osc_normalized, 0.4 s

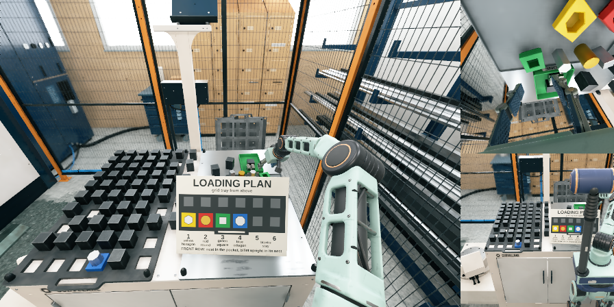R 813 -110 106, 56 10 -82, -18 98 0, 65. Base. Camera 9 131 708, 84 -4 -54, -5 -100 0

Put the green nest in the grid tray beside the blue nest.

[-0.028, -0.002, -0.093, 0.000, 0.000, 0.000, 0.05, 0.000, 0.000, 0.000]
